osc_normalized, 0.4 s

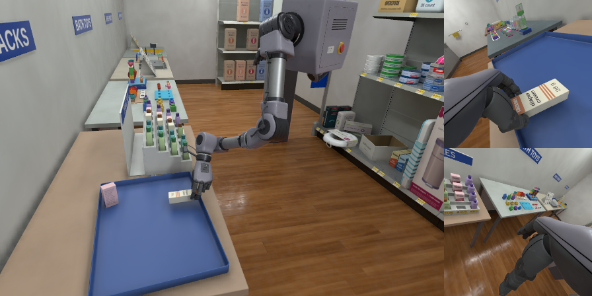R 433 -248 468, 0 0 -100, 100 0 0, 96, tips 15 -12 123, 26 105 124, 5 106 125, -16 106 122, -40 102 103. L 165 516 61, 15 22 -97, 83 -56 0, 37, tips 15 -20 124, 23 -71 125, 5 -71 125, -11 -40 63, -27 -37 57. Base. Camera -573 1117 742, 62 -64 -44, -71 -71 3

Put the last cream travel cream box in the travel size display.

[0.000, 0.000, 0.000, 0.000, 0.000, 0.000, -1.00, 0.000, 0.000, 0.000, 0.000, 0.000, 0.000, 0.000, 0.000, 0.000, 0.000, 0.000, 0.000, 0.000, 0.000, 0.000, -0.154, -0.243, 0.505, 0.000, 0.000, 0.000, 0.55, 0.000, 0.000, 0.000, 0.000, 0.006, -0.001, 0.000, 0.007, 0.002, -0.001, -0.003, -0.021, 0.000, 0.000, -0.013, 0.000, 0.000, 0.000]
